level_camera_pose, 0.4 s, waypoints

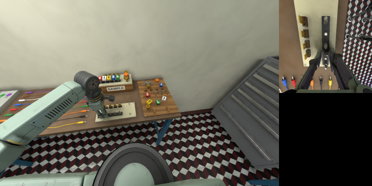R -209 484 287, 0 100 0, 14 0 -99, 24. Base. Head -7 47. Camera 516, 0 73 68, 100 0 0
R448621322500600500514500401024 B500500500 E500500

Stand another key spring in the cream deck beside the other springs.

R450611323500600500517500402024 E500499
